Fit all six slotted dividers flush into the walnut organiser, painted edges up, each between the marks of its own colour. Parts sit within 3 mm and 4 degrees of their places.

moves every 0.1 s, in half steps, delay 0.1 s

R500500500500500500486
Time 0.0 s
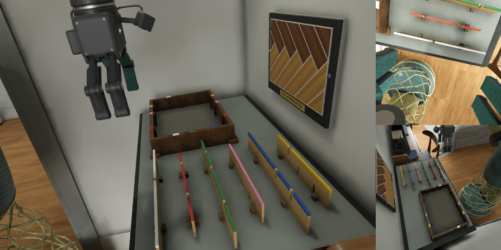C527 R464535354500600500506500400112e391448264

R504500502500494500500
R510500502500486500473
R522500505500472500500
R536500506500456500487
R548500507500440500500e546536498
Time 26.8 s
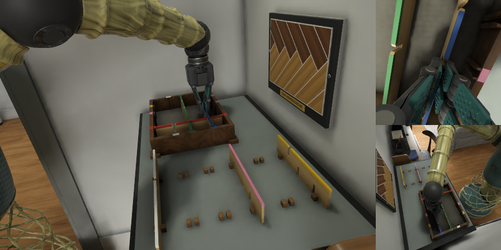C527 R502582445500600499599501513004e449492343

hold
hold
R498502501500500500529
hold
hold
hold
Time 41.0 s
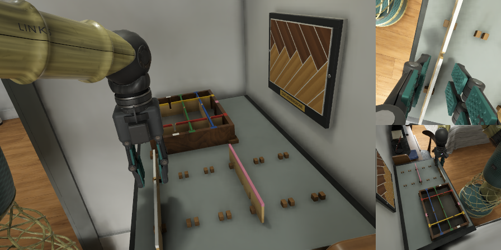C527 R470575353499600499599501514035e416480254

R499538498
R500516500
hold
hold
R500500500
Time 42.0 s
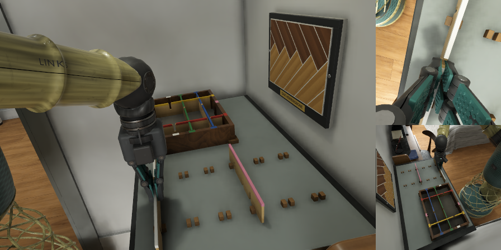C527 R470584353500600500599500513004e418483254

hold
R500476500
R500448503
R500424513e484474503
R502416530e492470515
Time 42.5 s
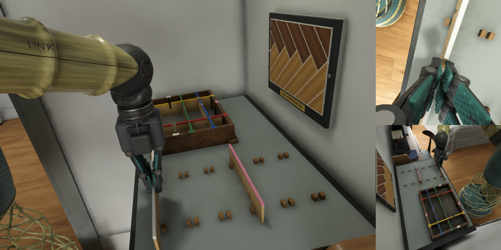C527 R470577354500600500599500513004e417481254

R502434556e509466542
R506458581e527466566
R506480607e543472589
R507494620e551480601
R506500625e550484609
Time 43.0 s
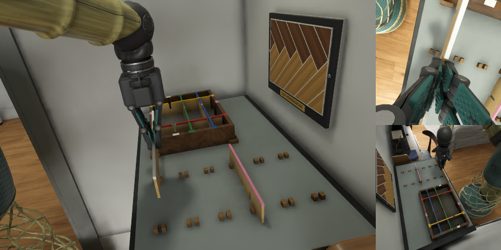C527 R471564374499600499599501513004e421472268

R507502627499500498500e547488612
R507500627e543494613
R507500627e537498613
R508502624e531502612
R506502623e527504613
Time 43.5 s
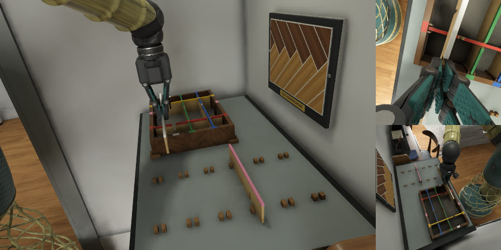C527 R474564409500600498599501513004e434470300

R505500621e523508611
R507502611e518512602
R506510589e514516585
R504516564e510516562
R504516536500500497500e508512535
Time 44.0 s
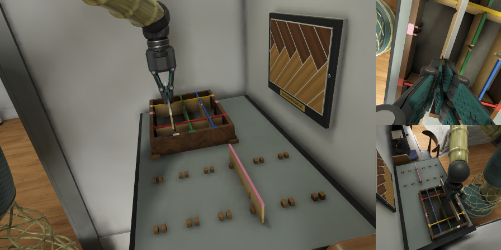C527 R475565438499600497599501513004e439472329

R502512514e506508516
R500506503500500500500e503504503
Re500502500
R502500499
hold
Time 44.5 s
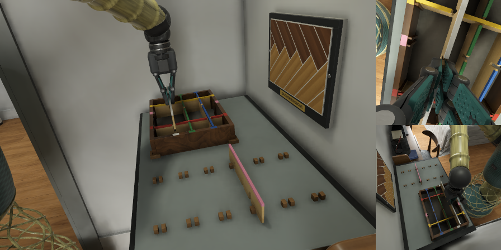C527 R476568441500600497599500513004e440474334

R500500500
R498508501
R498514501
R498512501
R500504503503500500500
R500502503
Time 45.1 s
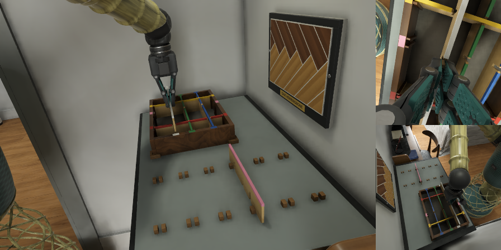C527 R475570441500600497599500513004e441475334

R500504500503500500500
R500510497
R500514497
R499522498
R500528500500500500500
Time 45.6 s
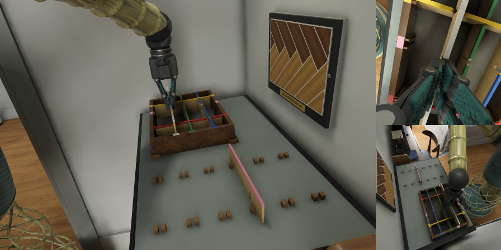C527 R475572441500600499599500513004e442476333

R500530500
R500530500e510518499
R500526500
R500522500
R500514500
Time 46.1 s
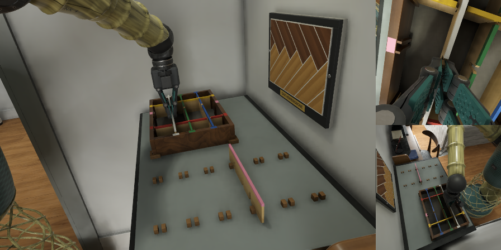C527 R475580441500600499599501513004e444480334

R500506500
R500502500
hold
hold
R500502500500500500529
hold
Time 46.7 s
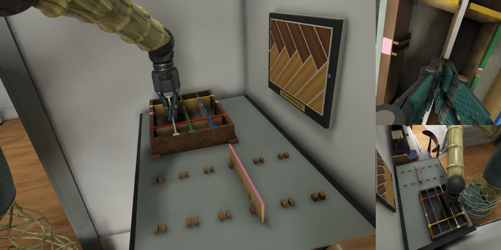C527 R475582441500600499599500513004e444480334

hold
R498498501
hold
hold
R502488499
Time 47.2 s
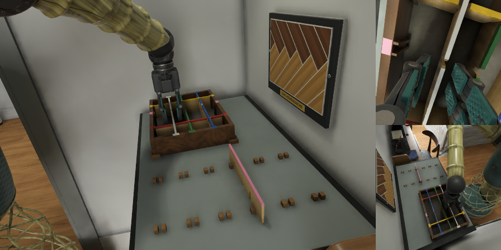C527 R475582441500600499599500513035e444480334

R503466497
R508450485
R516446466e491482461
R529458442e494490443
R543480417e498498429
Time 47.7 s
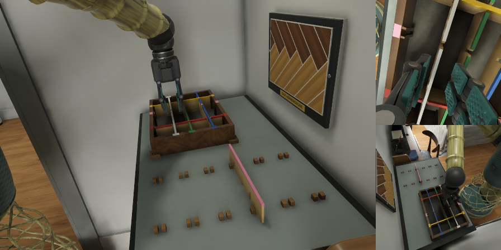C527 R478572436500600500599500513035e442477330

R551496402e498506420
R555500394e497510416
R556500393e493512417
R556498393e491512421
R555500391e490514422
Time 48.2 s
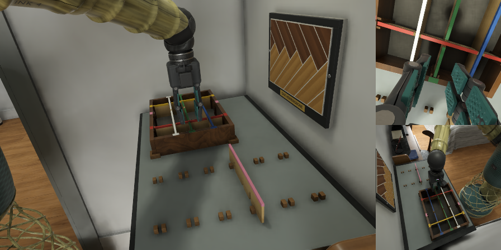C527 R493570408500600500599500513035e441478308

R556500390e488514427
R558500391e487518432
R558498391e487518435
R553498395e487518441
R551500399e486516446
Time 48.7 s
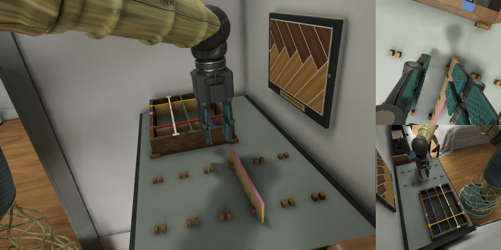C527 R508570378499600500599501513035e438483288

R544504413e490516457
R534506435e494516468
R521508459e497512481
R510508481e499506493
R503504495e499500498
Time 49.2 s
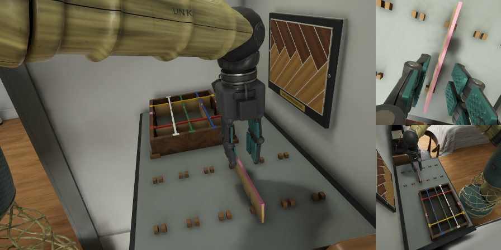C527 R518572359499600500599501513035e435487277

hold
hold
R501500502
hold
R500508500
R498520501
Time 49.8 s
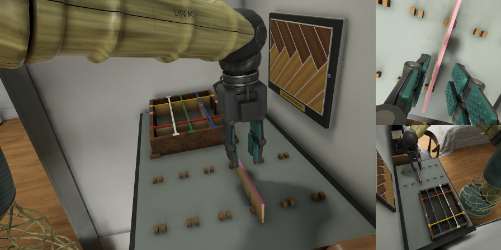C527 R518572359499600500599501513035e435488277

R498534501
R500544500
R500544500
R498534501e507520496
R498520501
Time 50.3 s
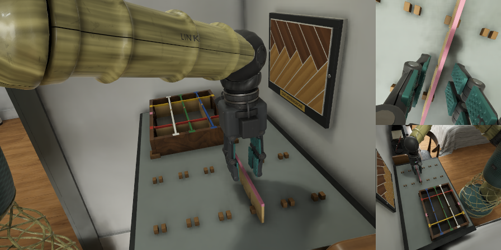C527 R518582359499600499599501513035e437491277

hold
hold
hold
hold
R500500500500500500465
hold
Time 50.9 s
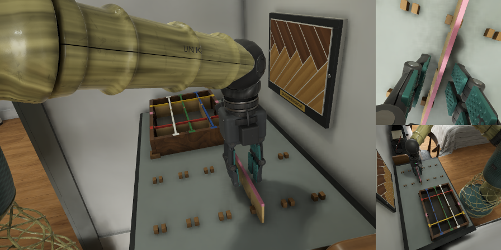C527 R518584359499600500599501513035e438492277

hold
hold
hold
hold
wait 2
R500476503
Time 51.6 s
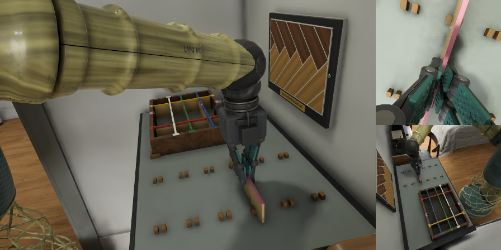C527 R518584359499600500599501513004e438493277

R500450503
R498424507500502500500
R494414515500508500500e487466506
R486430536500518500500
R478458558500528500500
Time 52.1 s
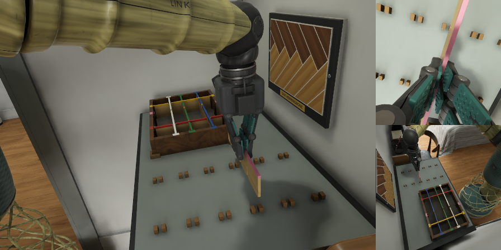C527 R517568361500600500600500508004e435486278

R471482587498542501500
R464494606498552501500e511468575
R459500613497556500500e510470580
R459498613500556500500e507468586
R457498617500558500500e505468593
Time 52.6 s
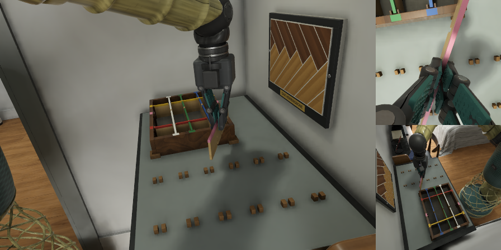C527 R508564387499600498594500465004e436476295

R458500618500558500500e502470595
R460500617500558500500e499472598
R457498614501558502500e496474600
R457500617501558502500e490476603
R459500616500558500500e487482605
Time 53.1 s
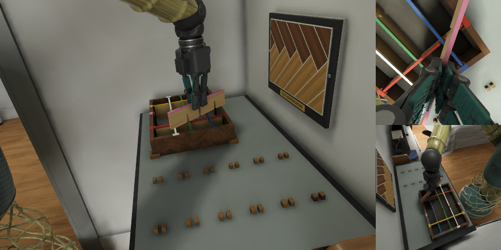C527 R496564419498600498561500421004e437468322

R460500612500556500500e484486599
R463500602501550502500e483490592
R470508580501542502500e486496574
R478514558500530500500e493502553
R489516533502516499500e497504531
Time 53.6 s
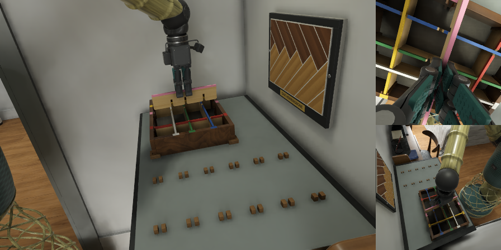C527 R487566446496600499519499402004e432465349

R495514512502506499500
R498506501
hold
hold
R500500500
hold
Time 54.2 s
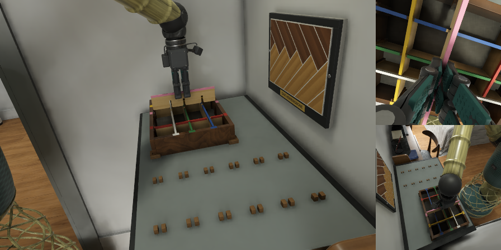C527 R486568449497600499514500401004e432465353

R497502500
R494506500500502500500
R497508500
R500510500
hold
R501504502
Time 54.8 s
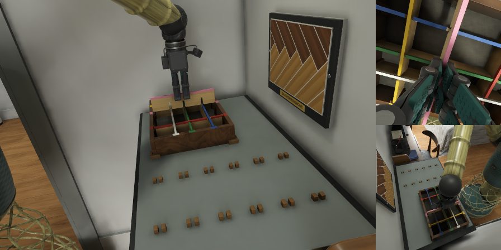C527 R485570449497600499513500401004e432466353

R500502500500500497500
R500506500
R499508498500500497500
R497510500
R498510501
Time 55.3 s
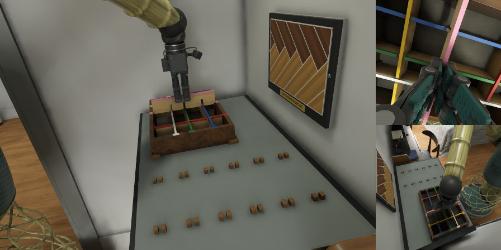C527 R485571449499600499513500401004e432465354

R500510500
R500510500
R500512500
R500512500
R500512500
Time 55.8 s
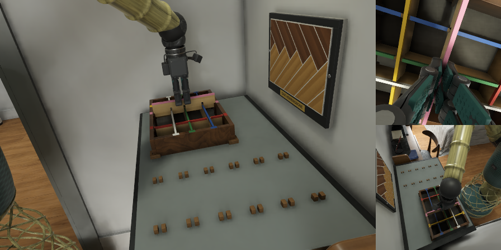C527 R485574449499600500513500401004e432466354

R500510500
R500510500
R500512500
R500512500
R500510500e506508498
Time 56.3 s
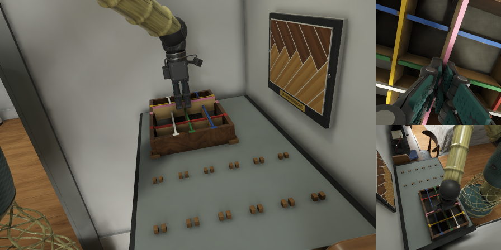C527 R485578449499600500513500401004e433467355

R500510500
R500510500
R500510500
R500510500
R500512500
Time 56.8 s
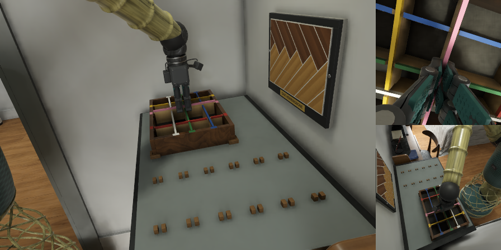C527 R485581449499600500513500401004e434469355

R500508500
hold
hold
hold
R500500500500500500529
hold
